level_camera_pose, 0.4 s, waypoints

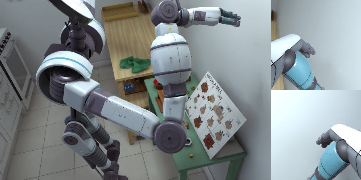R 293 410 907, 58 51 63, 78 -15 -60, 119, tips 21 -14 152, 30 130 154, 6 130 155. L 201 357 1427, 89 44 -9, -3 -13 -99, 119, tips 21 13 152, 30 -130 154, 6 -130 154. Base. Camera 1111, -7 63 77, 99 11 0
R573603477558551563578485440119t500500500i500500500m500500500 L550589607589544491497487401119t500500500i500500500m500500500 B500500500

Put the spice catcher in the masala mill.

R573602477559551563578485440119 B470487500
